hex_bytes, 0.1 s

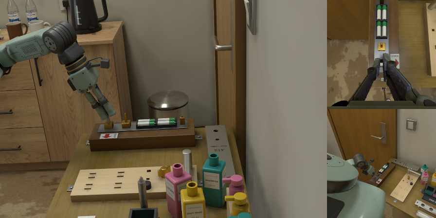R -203 512 1145, 41 91 -2, -4 0 -100, 7. Base. Camera 610, -3 41 91, 100 8 0

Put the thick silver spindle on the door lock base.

800800800800800800D13800800800
